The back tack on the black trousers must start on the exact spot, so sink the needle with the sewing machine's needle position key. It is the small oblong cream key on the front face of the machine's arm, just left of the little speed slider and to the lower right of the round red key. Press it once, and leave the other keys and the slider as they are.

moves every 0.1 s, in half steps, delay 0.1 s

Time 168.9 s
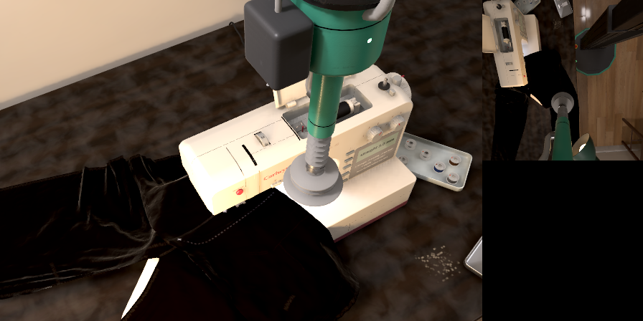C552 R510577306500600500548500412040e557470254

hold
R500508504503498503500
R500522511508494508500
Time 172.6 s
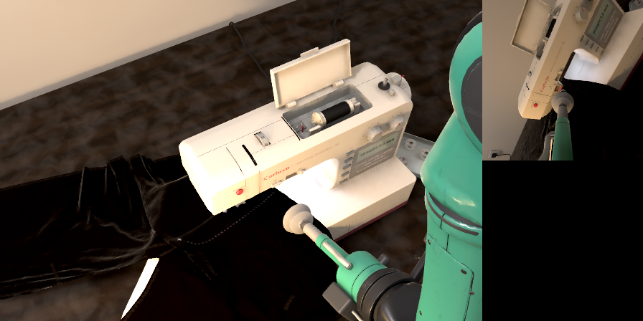C552 R513650342457542580561579491040e537541295

R470522555
R475518544
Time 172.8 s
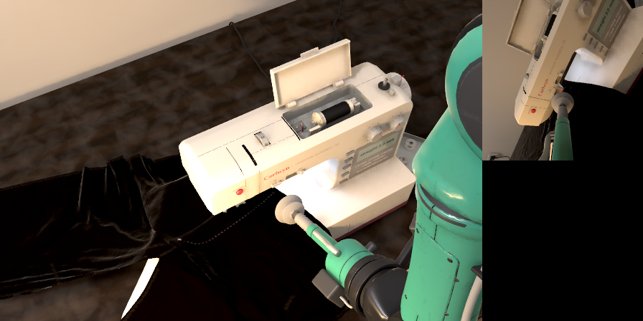C552 R511652347457542580561579492040e537543296

R485512526
R491508516
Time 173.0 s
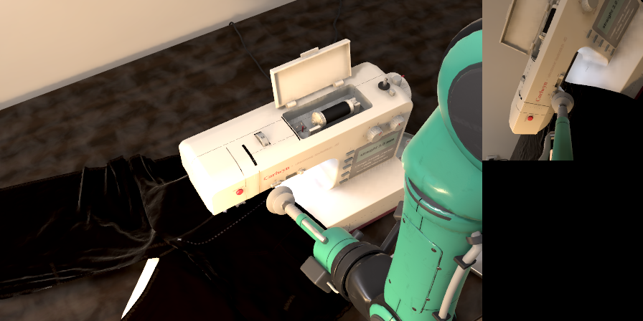C552 R508654352457542580561579491040e537545297

R493506512
R494504510
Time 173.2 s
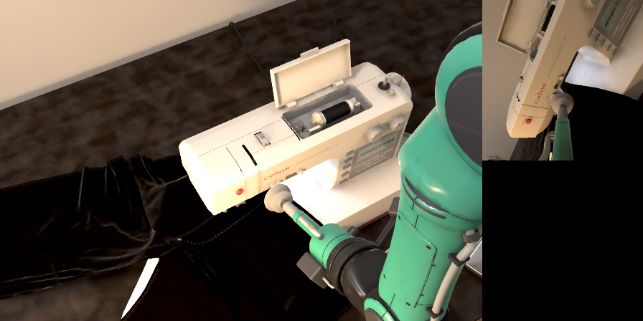C552 R508655353457542580561579491040e537546297

R494502508
R495500507
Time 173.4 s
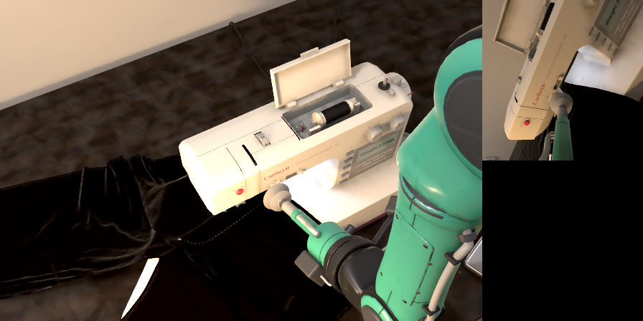C552 R507656354457542580561579491040e537547297

hold
R497498503
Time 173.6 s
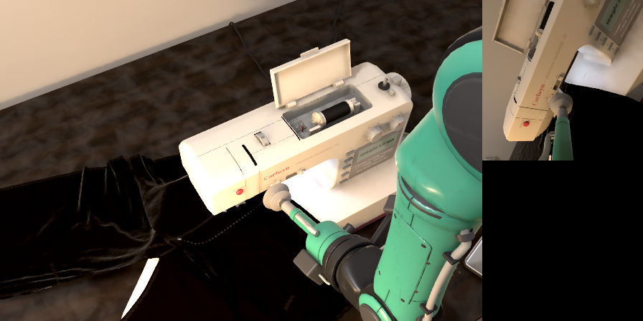C552 R507656354457542580561579491040e537547297

hold
hold
R505490489
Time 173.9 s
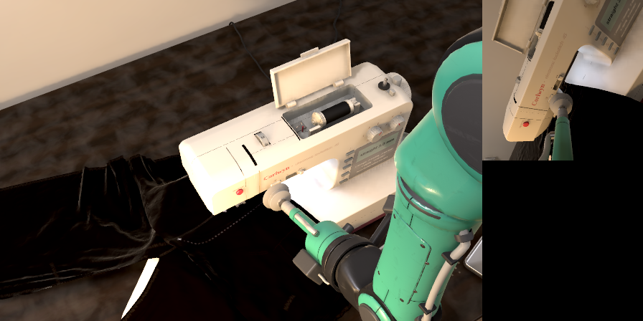C552 R507656355457542580561579491040e537547297

R516480472
R529468447
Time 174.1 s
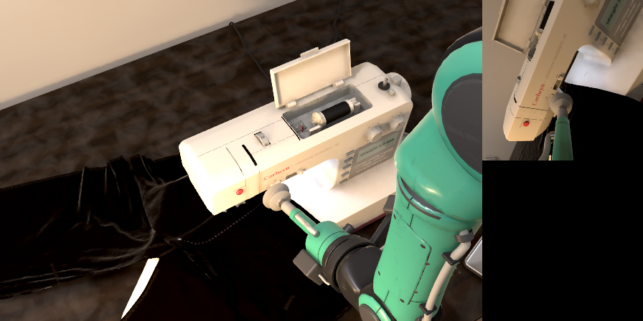C552 R507655354457542580561579491040e537547297

R540462426
R545456415
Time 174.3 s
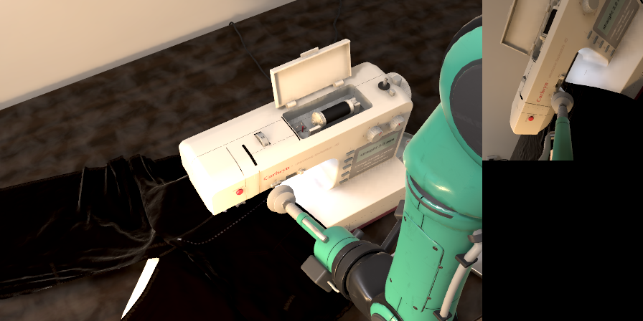C552 R510652349457542580561579491040e538544296

R545456415
R537464429
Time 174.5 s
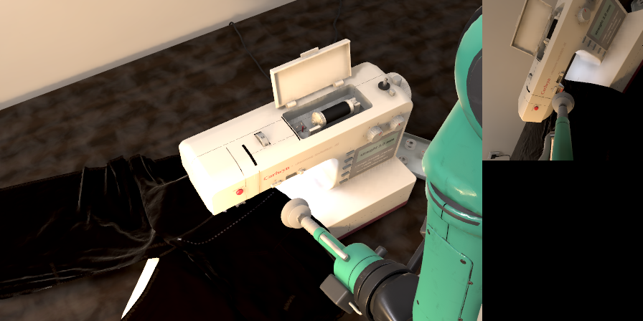C552 R516646338457543580561578491040e538538294

R526474448
R513486473
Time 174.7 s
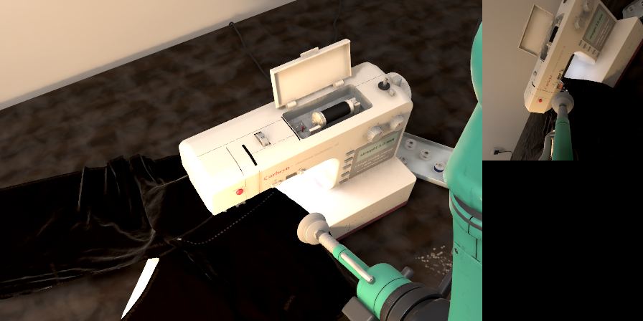C552 R519644332457543580561578491040e538537293

R504494491
hold
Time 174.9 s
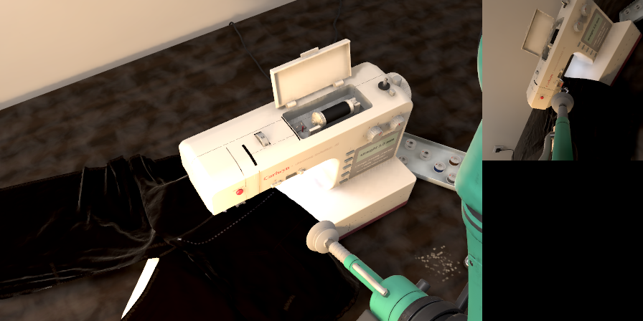C552 R521642329457542580561579491040e538536292

hold
R501500498
hold
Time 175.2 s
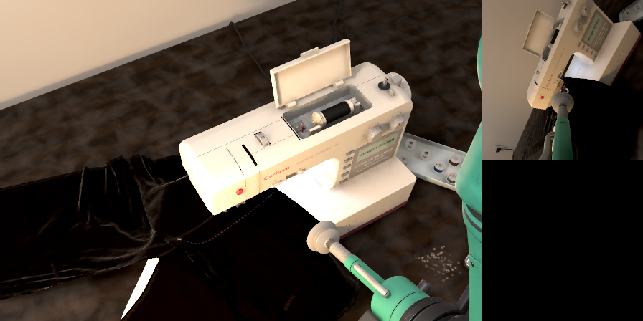C552 R521642329457542580561579491040e538536292

hold
hold
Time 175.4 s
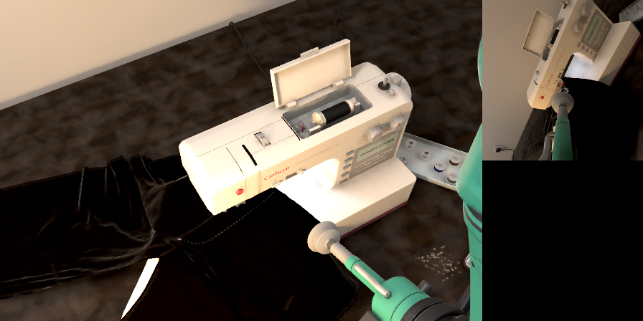C552 R521642329457542580561579491040e538536293

R498500499
hold
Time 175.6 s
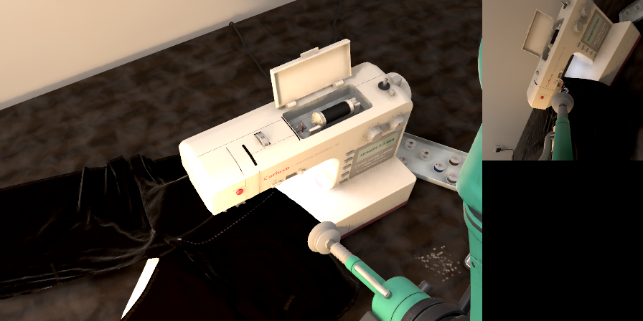C552 R521642329457542580561579491040e538536293

hold
hold
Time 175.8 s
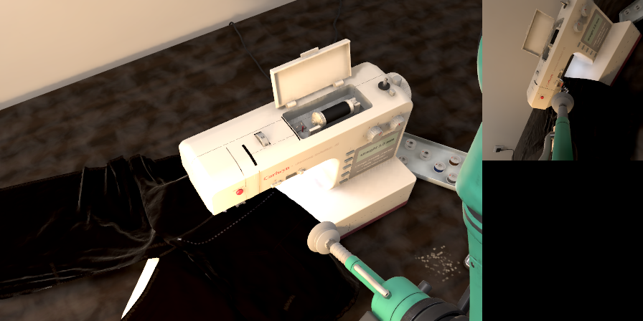C552 R521642329457542580561579491040e538536292

hold
hold
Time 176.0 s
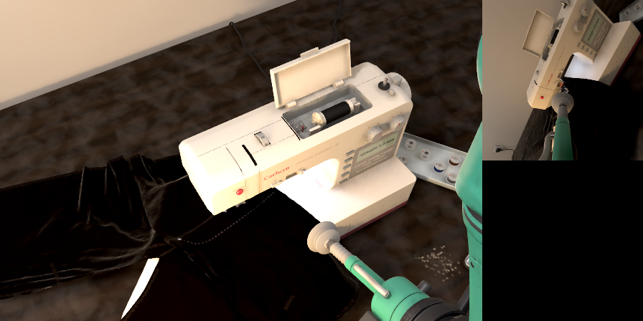C552 R521642329457542580561579491040e538536292

done
